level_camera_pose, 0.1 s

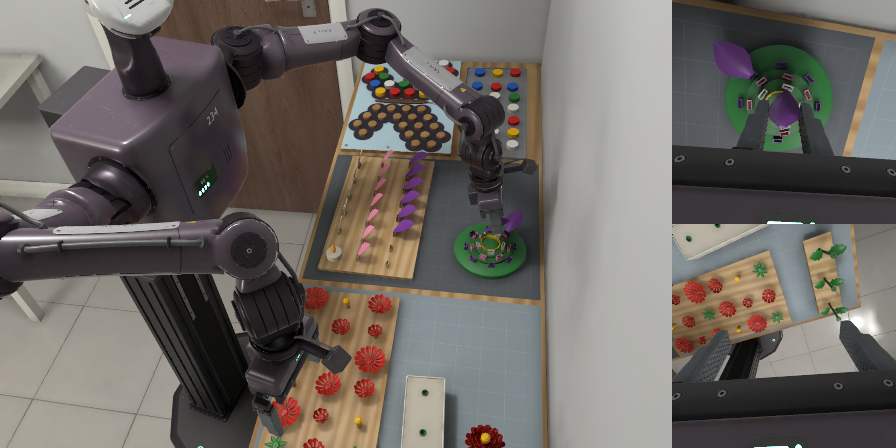R -148 813 444, 0 100 0, -40 0 -91, 110. L 240 1085 976, 21 98 -5, -14 -3 -99, 30. Base. Camera 1191, -8 73 68, 99 11 0
R463703361500600500460500409110 L560771494521598495486497401030 B500500500

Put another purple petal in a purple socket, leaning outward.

L572772493523597495488497401026
